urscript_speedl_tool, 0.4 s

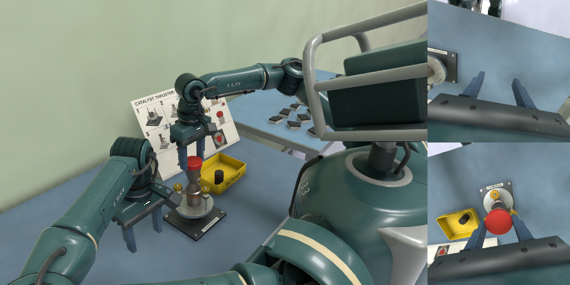R -59 464 700, -1 100 0, -64 -1 -77, 54. L -149 505 469, 0 100 0, -64 0 -77, 60. Base. Camera 672, 0 50 86, 100 0 0

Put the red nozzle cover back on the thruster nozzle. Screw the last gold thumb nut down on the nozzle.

speedl(in_tool([-0.002, 0.001, -0.018, 0.00, 0.00, 0.00]), a=5) # right
rq_move(150) # right
speedl(in_tool([0.000, 0.000, 0.000, 0.00, 0.00, 0.00]), a=5) # left
rq_move(116) # left
set_base([0.000, 0.000, 0.000])
